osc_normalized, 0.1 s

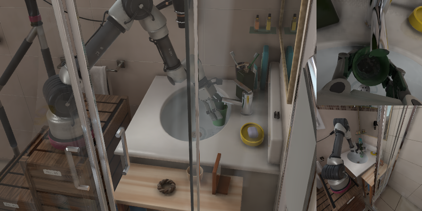R 797 261 -9, 52 -10 -85, -18 -98 0, 69. Camera 925 -1038 878, -25 80 -54, 96 25 -7

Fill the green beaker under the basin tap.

[-0.065, -0.027, 0.019, 0.000, 0.000, 0.000, 0.02]
